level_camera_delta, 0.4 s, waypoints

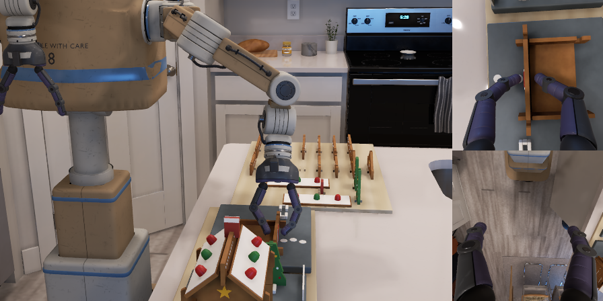R -440 314 1310, 0 100 0, 99 0 -13, 126, tips 0 -74 146, 0 74 147. L 95 550 1173, -6 88 -47, -99 1 14, 21, tips 0 19 146, 0 -18 146. Base. Camera 604, -1 30 95, 100 2 0

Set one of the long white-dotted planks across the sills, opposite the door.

R500500500500500500500 L510469510501492500501t500500500i500499500 B500500500
